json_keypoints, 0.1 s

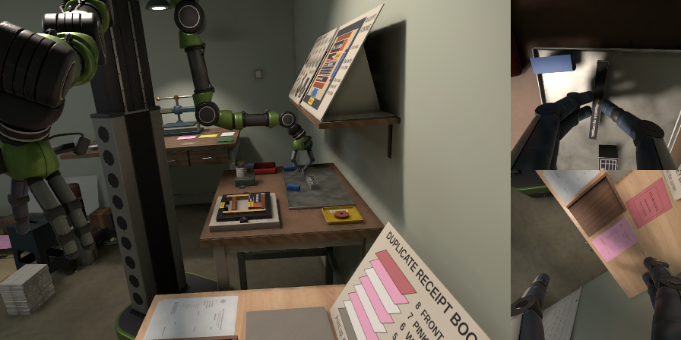R 529 -682 272, 0 0 -100, 100 0 0, 126, tips 0 -75 146, 12 74 147, -12 74 147. L 438 452 32, -4 -2 -100, 91 42 -5, 9, tips 0 15 144, 12 -11 146, -12 -11 146. Base. Camera 1013 -891 473, -50 82 -29, 86 50 -7
{"right": {"points": [529.6, -681.9, 392.5, 456.2, -681.7, 272.7, 602.3, -681.8, 272.3], "thumb": [0.0, -74.9, 145.6], "index": [11.5, 73.6, 146.7], "middle": [-11.5, 73.6, 146.7]}, "left": {"points": [442.8, 455.0, 152.0, 451.0, 458.3, 31.5, 425.0, 446.2, 32.8], "thumb": [0.0, 14.7, 144.3], "index": [11.5, -10.7, 146.3], "middle": [-11.5, -11.4, 145.8]}, "base": [0.0, 0.0, 0.000]}

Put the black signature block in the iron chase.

{"right": {"points": [529.5, -682.1, 392.6, 456.1, -681.9, 272.8, 602.2, -682.0, 272.4]}, "left": {"points": [430.8, 444.1, 178.8, 445.0, 444.2, 59.3, 426.2, 437.5, 58.7], "thumb": [0.0, 1.3, 138.7], "index": [11.5, 0.7, 141.0], "middle": [-11.5, -1.2, 141.4]}, "base": [0.1, 0.1, 0.000]}
